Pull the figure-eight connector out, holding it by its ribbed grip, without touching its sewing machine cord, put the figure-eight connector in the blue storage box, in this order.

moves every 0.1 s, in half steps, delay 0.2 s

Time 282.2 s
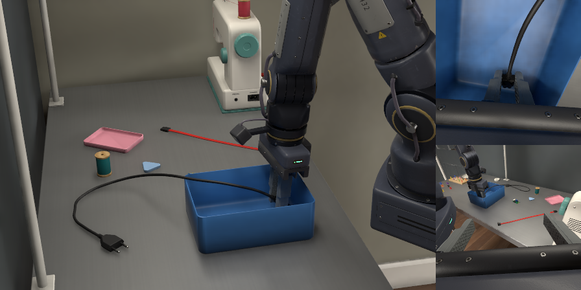C526 R567611638434524429426496568110e650546638 L521667528492600502466496594019e534534504

hold
hold
hold
hold
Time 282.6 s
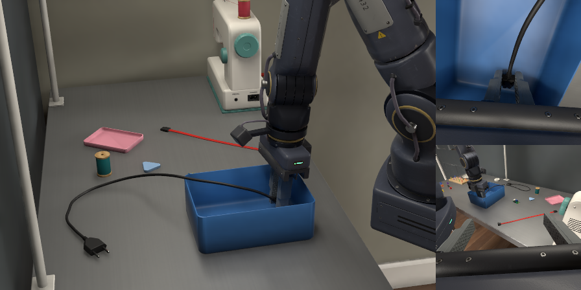C526 R567611638434524429426496567110e650546638 L521667528492600502466496594019e534534504

hold
hold
L501500498500500500540
L501500498500500500540
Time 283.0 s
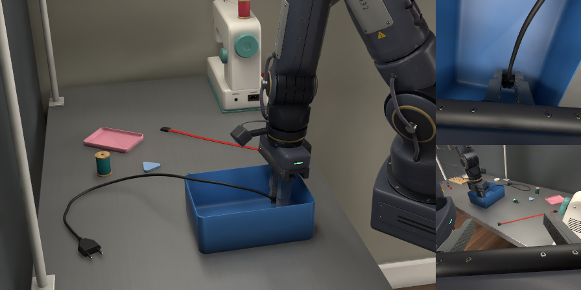C526 R567611638434524429426496567110e650546639 L521667528492600502466496594019e534534504

L501500498500500500540
L501500498500500500540
L501500498502500501537
hold
hold
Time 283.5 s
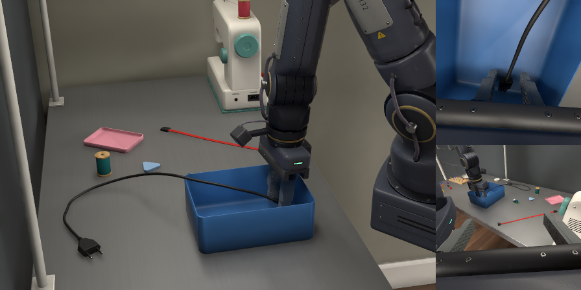C526 R567611638434524429426496567110e650546638 L521667528492600502467496594044e534534504

hold
hold
L500488500
L500468500
L501446498
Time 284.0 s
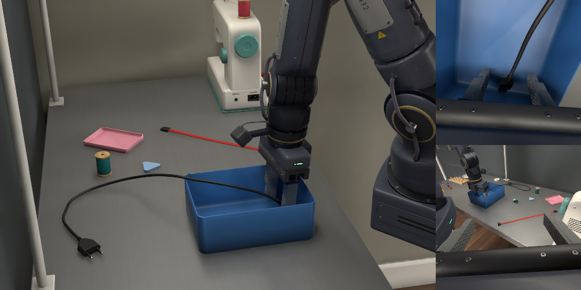C526 R567611638434524429426496567110e650546638 L521667528492600502467495594060e534534504

L502430496
L501414498
L501402498498500499530
L501392498
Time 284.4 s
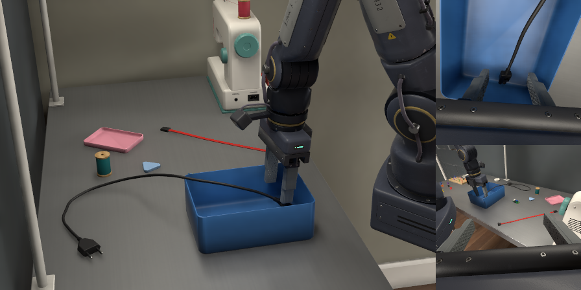C526 R567611638434524429426496567110e650546638 L521658528491600502467495594060e544531493

L503392499500500500540
L503402499500500500540
L500410500500500500533
L499440497
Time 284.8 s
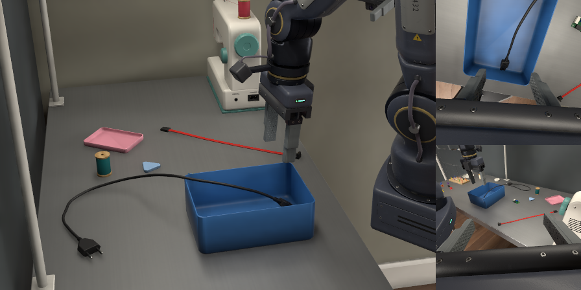C526 R567611638434524429426496567110e650546639 L521637528491600502467495594077e563528479

L499472497
L501496498
hold
hold
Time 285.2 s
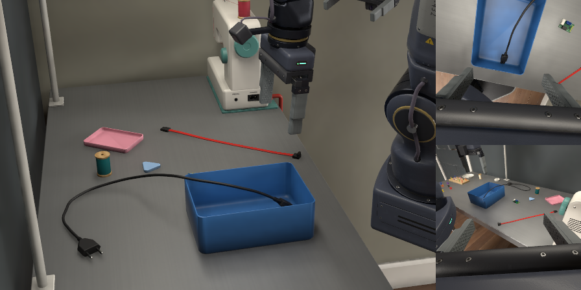C526 R567611638434524429426496567110e650546639 L521624528491600502467495594110e571529473

hold
hold
hold
hold
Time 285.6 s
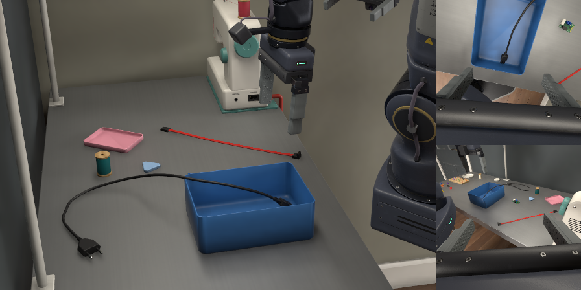C526 R567611638434524429426496567110e650546639 L521624528491600502467495594110e571529473

hold
hold
hold
hold
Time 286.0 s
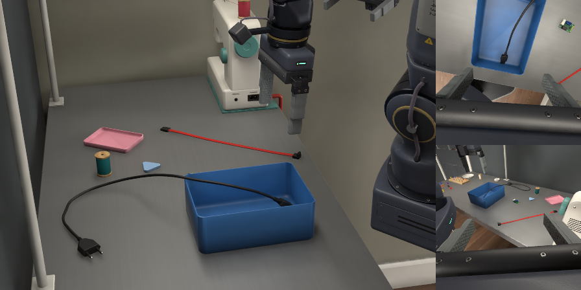C526 R567611638434524429426496567110e650546639 L521624528491600502467495594110e571529473

done
